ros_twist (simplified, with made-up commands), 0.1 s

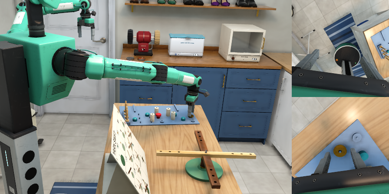R 751 -470 40, 0 0 -100, -98 -22 0, 53. L 569 251 431, 0 0 -100, 0 -100 0, 110. Base. Camera -814 -1265 818, 75 55 -37, 60 -80 4

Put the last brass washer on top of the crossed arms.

right_twist: {linear: {x: -0.001, y: 0.000, z: -0.041}, angular: {x: 0.00, y: 0.00, z: 0.00}}
right_gripper: {position: 0.053}
left_twist: {linear: {x: 0.000, y: 0.000, z: 0.000}, angular: {x: 0.00, y: 0.00, z: 0.00}}
left_gripper: {position: 0.110}
cmd_vel: {linear: {x: 0.000, y: 0.000}, angular: {z: 0.00}}
